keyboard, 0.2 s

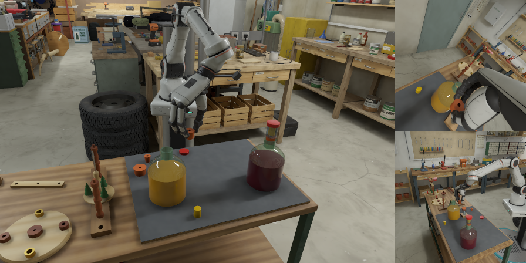R -15 433 848, 0 100 1, -81 1 -59, 24, tips 21 39 176, 34 84 178, 9 85 177, -14 61 79, -31 59 72. Base. Camera 690, 2 46 89, 100 -3 0

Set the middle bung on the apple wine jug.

> a33 r7 s28 x15
